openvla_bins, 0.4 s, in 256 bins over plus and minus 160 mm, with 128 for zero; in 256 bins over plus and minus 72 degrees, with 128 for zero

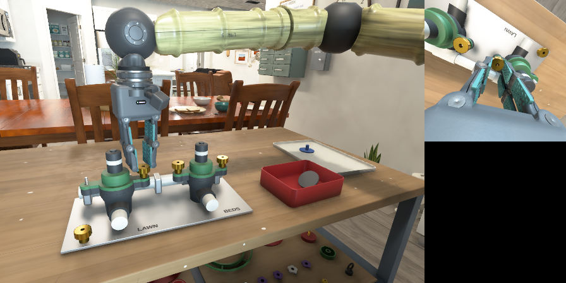R -148 33 489, -3 95 31, -83 15 -53, 23. Camera 1105, 4 -95 -31

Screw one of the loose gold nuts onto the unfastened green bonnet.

136 128 130 125 191 148 37
